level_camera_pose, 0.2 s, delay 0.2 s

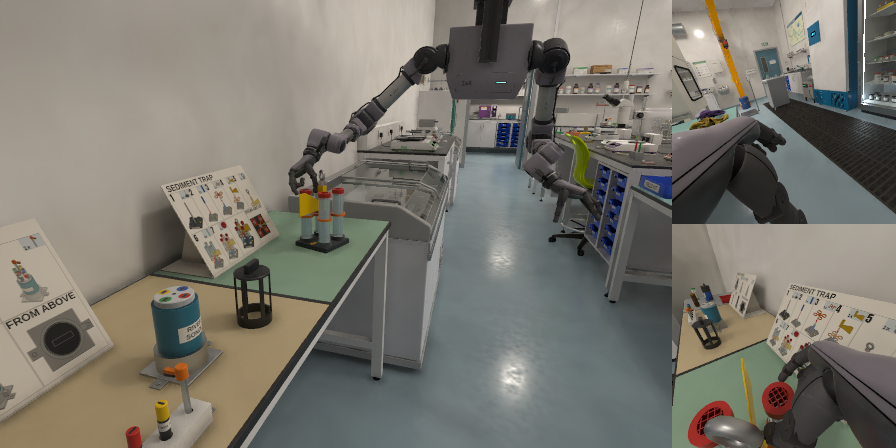R -106 287 1337, 26 82 -51, -94 9 -33, 35, tips 14 12 124, 24 80 126, 5 43 71, -11 40 64, -27 38 57. L 785 353 1235, -2 89 -46, -87 21 45, 96, tips 15 12 123, 26 -105 124, 5 -106 125, -16 -106 122, -40 -102 103. Base. Camera 1284, 0 29 96, 100 0 0
R473572584526582449406509467035t500500500i500500500m500500500r500500500l500500500 L696588559498589454413521545096t500500500i500500500m500500500r500500500l500500500 B500500500

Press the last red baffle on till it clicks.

R468560587526582449406509467035i500502500m500500503r500500502l500500501
